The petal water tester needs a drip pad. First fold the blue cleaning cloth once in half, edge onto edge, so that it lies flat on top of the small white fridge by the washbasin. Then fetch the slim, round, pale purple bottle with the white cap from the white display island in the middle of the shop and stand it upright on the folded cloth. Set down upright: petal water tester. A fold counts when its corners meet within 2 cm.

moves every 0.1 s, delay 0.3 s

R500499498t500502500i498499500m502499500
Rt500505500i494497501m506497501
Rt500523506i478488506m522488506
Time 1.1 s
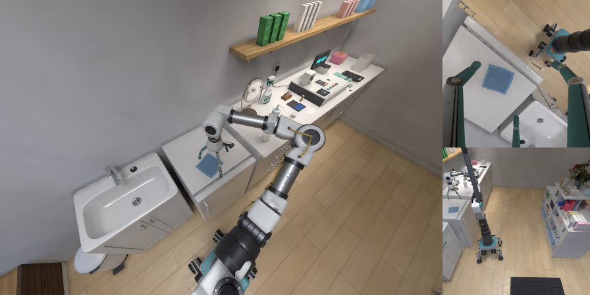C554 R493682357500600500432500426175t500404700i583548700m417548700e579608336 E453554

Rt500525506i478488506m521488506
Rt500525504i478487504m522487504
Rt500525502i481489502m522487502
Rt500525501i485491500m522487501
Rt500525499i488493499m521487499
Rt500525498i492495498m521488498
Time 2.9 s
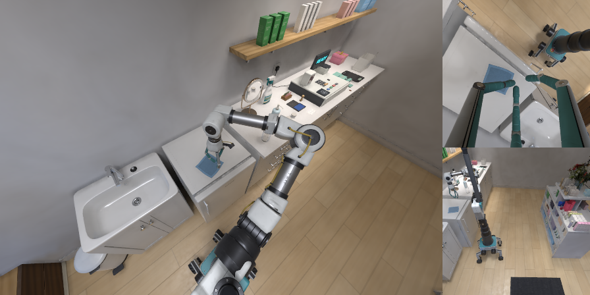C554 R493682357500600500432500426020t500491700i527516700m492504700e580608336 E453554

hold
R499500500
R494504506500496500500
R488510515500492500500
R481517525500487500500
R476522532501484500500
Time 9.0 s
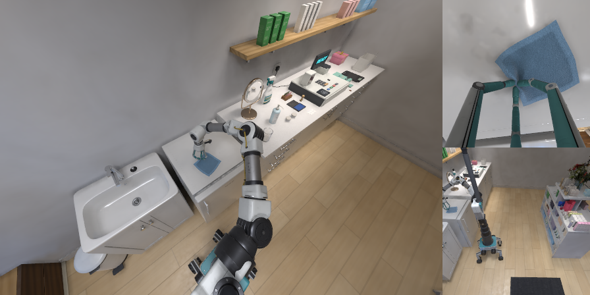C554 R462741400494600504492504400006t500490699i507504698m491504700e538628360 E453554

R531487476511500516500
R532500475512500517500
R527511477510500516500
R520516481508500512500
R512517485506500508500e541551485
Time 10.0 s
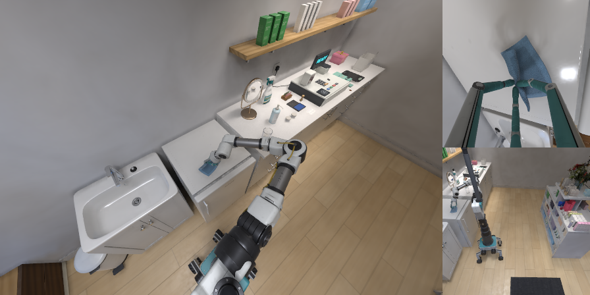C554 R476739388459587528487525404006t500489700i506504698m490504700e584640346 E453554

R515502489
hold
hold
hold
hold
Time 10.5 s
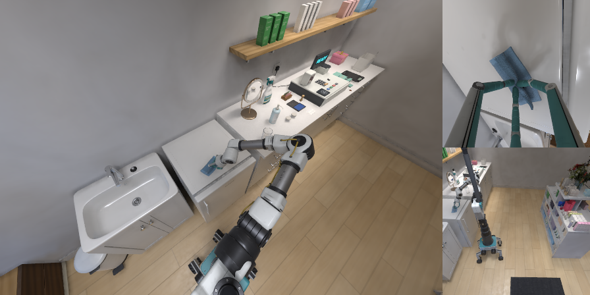C554 R484742384459587528487525404006t500489700i506504698m490504700e586630343 E453554

hold
R500498498t500500499i504501501m501502499
Rt500494499i510505502m496505499
R501497497t500487500i516508502m489509499
R501497497t500484500i516509501m485509500
R503495495t500485500i514508500m486508500
R506493494t500488500i510506499m489505500
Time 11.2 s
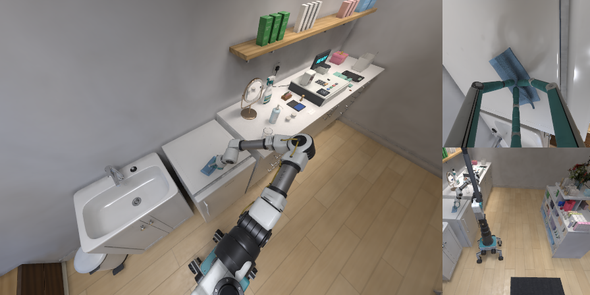C554 R484742383459587528487525404016t500485699i513507700m488507699e586630343 E453554

R507489492499500498500m494503500
R507483492498500496500i502501500
R505473494494500491500
R501462496491500487500
R491456498488500484500e476481507
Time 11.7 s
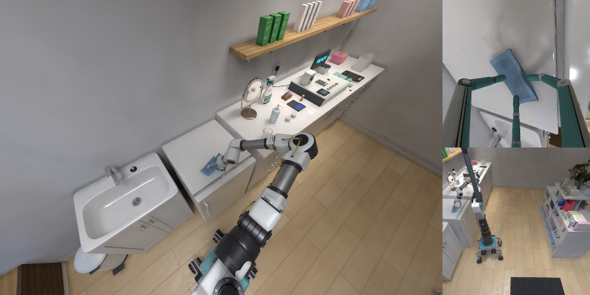C554 R487739382460587528487524404058t500465700i531518699m470517699e586624340 E453554

R479454498487500482500
R467457499488500483500
R457459499488500483500
R453461499489500484500
R453464499489500485500
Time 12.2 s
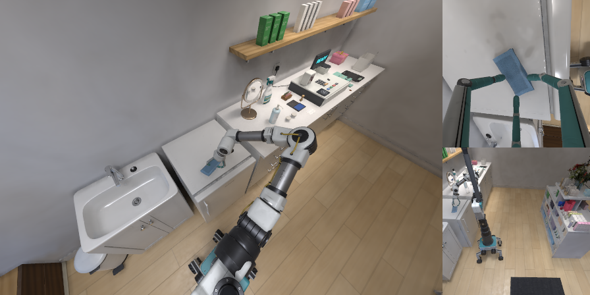C554 R485724380479597515490513401058t500464700i531518700m470518699e573613343 E453554

R465474498492500490500
hold
hold
R502498499
hold
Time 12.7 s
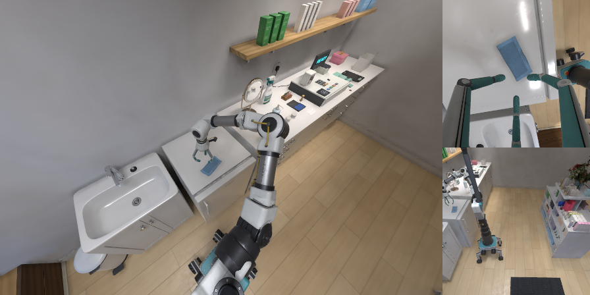C554 R471711379500600500492500400058t500464700i531518700m470518699e547603347 E453554

hold
hold
R506495494500503500500
R512492490500507500500
R520488485500511500500
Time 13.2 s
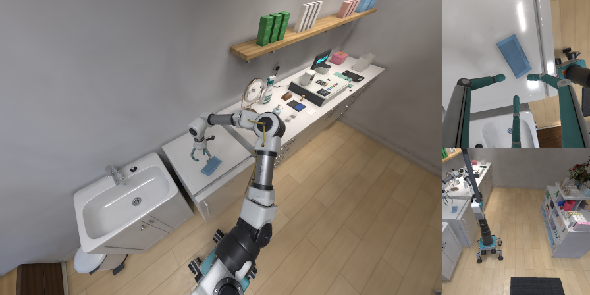C554 R470710379500600500492500400058t500464700i531518700m470518699e546603347 E453554

R525485482500514500500
R529482479500517500500
R532481477500520500500
R534482475500521500500
R536483475500521499500
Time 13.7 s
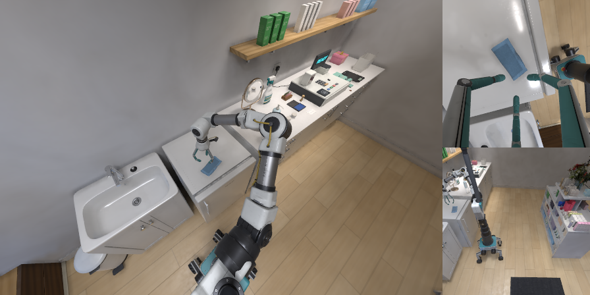C554 R477707375500600500479500402058t500464700i531518700m470518699e555600342 E453554

R536486475500521499500
R535488476500521499500
R535490475500521500500
R535491475499521500500
R535492475499521500500
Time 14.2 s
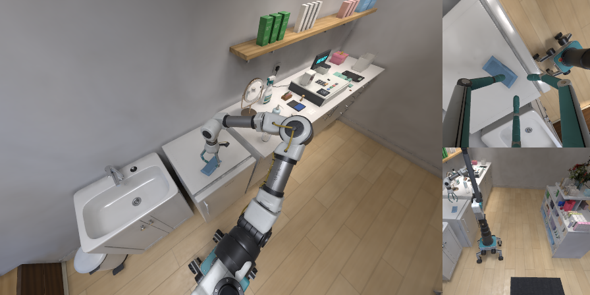C554 R491700366500600500451500413058t500464700i531518700m470518699e571597332 E453554

R534492476499521499500
R531493477500520499500
R528493479500518499500e525499473
R524494482500515499500e526507480
R520495486500512499500e526514488
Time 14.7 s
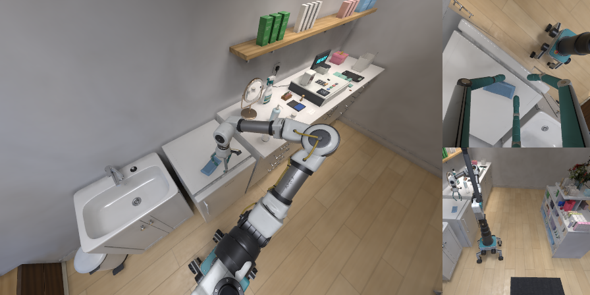C554 R505697356499600500427499432058t500464700i531518700m470518699e583594319 E453554

R513497491
hold
hold
R499499498500500500500
hold
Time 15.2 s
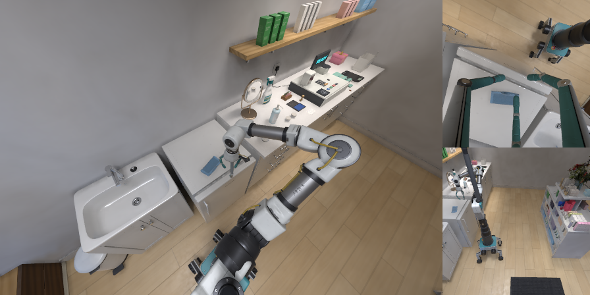C554 R514695351500600500415500447058t500464700i531518700m470518699e591597313 E453554

hold
E508499
E532495
E564489
E592485
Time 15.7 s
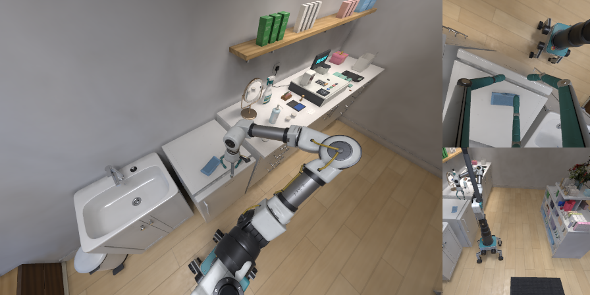C554 R514696351500600500415500447058t500464700i531518700m470518699e591597313 E453554

E602483
E590485
E559490
hold
hold
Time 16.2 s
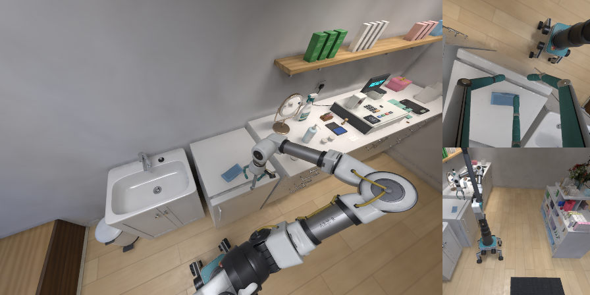C550 R556697338500600500402500481058t500464700i531518700m470518699e615598275 E474550

hold
hold
hold
hold
B499500499
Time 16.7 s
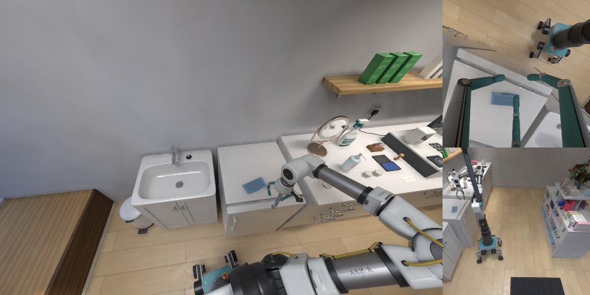C549 R572697328500600500400500496058t500464700i531518700m470518699e621599258 E483549

B495499492
B488498478
B479498462
B471497447
B464497436
B460496428
B458497425
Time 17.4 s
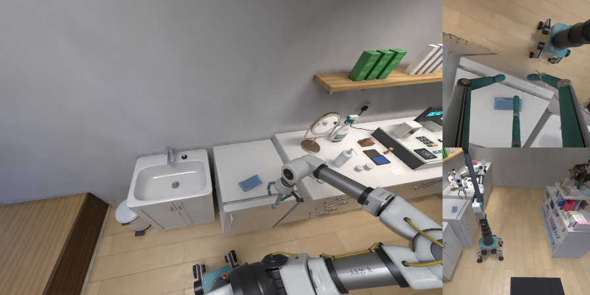C549 R573697328500600500400500496058t500464700i531518700m470518699e623599252 E483549

R498498498 B458497426
B461497432
B466497440
B474497452
B482498467
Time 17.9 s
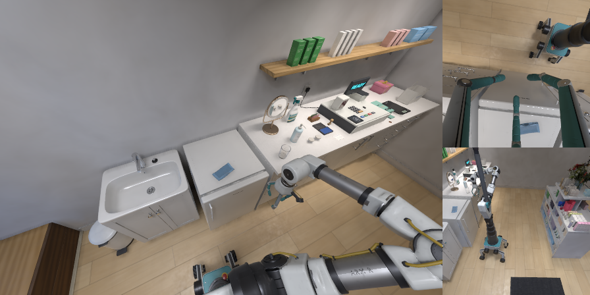C549 R572697328500600500400500496058t500464700i531518700m470518699e621599253 E483549

B492499484
B498500495
B501500496
B501500491
B500500486
